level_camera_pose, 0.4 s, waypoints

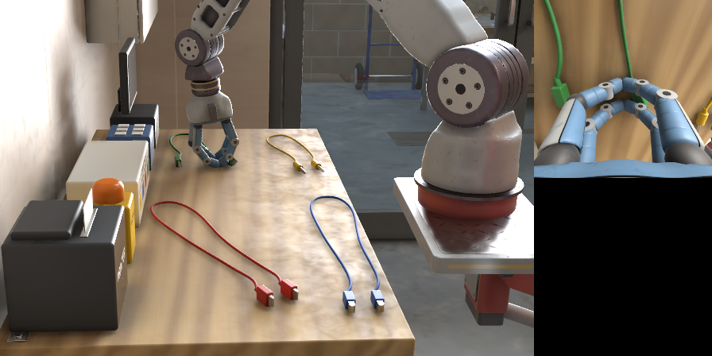R -100 525 1647, 13 99 7, 96 -14 25, 0, tips 18 -6 143, 18 5 143, -18 6 143, -18 -5 142. Base. Camera 536, 0 32 95, 100 -1 0
R475631662513599507596486525000t500500500i500500500m500500500r500500500 B500500500

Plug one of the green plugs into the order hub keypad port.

R476633662499600501597500525000t500500501i500498500m500497500r500501500
